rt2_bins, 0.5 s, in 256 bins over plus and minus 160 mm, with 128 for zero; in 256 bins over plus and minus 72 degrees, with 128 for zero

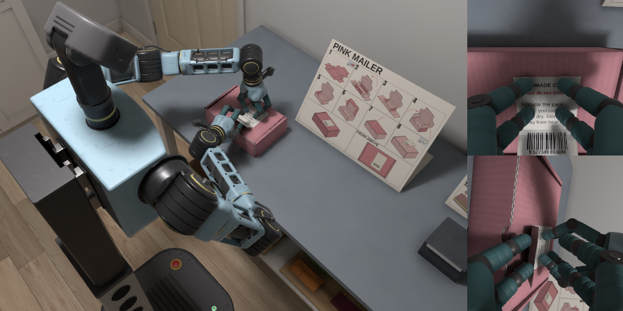R 470 92 912, 84 35 -42, 39 17 91, 28, tips 18 -22 131, 19 22 131, -19 22 131, -19 -22 131. L 557 94 888, 6 0 -100, 6 -100 0, 24, tips 19 20 131, 19 -20 131, -19 -20 131, -19 20 131. Base. Camera -136 -646 1981, 38 47 -80, 75 -66 -4

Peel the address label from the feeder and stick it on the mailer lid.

0 128 128 128 128 128 128 190 128 128 128 128 128 128 128 128 128 128 128 128 129 128 133 128 129 128 199 128 128 128 128 128 128 128 127 128 128 128 128 128 128 128
